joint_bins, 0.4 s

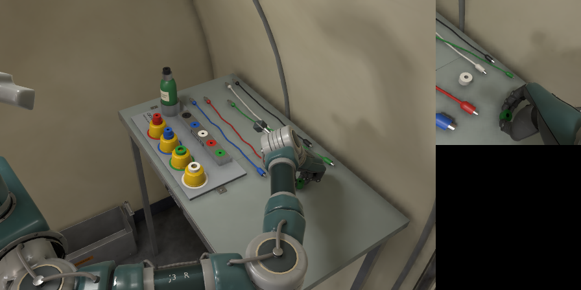R joints 89 36 -92 79 -122 66 -120, 704 -146 26, 1 0 -100, 99 -16 0, 15, tips 15 30 124, 24 59 125, 7 62 125, -9 40 59, -21 40 54. Torso joints 623. Base. Camera 75 -530 794, 49 56 -67, 75 -66 0

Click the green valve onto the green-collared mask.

139 125 131 140 132 147 138 0 130 139 123 127 123 126 127 124 126 127 129 127 128 129 126 128 128 128 128
